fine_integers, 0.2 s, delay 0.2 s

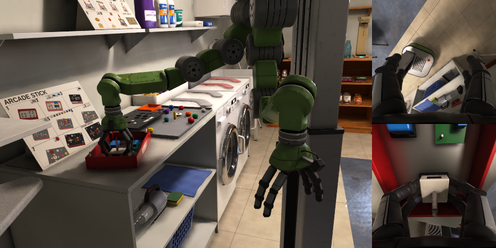R 609 7 42, 1 1 -100, -100 3 -1, 51, tips 18 -32 146, 18 34 146, -18 34 146, -18 -32 146. L 86 439 75, 0 0 -100, 92 39 0, 126, tips 18 74 147, 18 -74 147, -18 -74 147, -18 74 147. Base. Camera 294 1100 477, 4 -96 -29, -100 -3 -5
60863,736,4197,-21780,22447,28,5052,1842,-3231,14628,1842,3421,14633,-1842,3425,14631,-1842,-3228,14642,8559,43937,7501,17412,26149,-17,12610,1842,7400,14658,1842,-7405,14655,-1842,-7405,14655,-1842,7408,14654,0,0,0

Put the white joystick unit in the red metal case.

60992,813,3677,-21792,22623,-14,3540,1844,-1936,14327,1842,1481,14187,-1842,1584,14230,-1842,-1333,14148,8597,43962,7491,17416,26150,-26,12610,1842,7401,14657,1842,-7409,14653,-1842,-7409,14653,-1842,7409,14653,-2,0,0
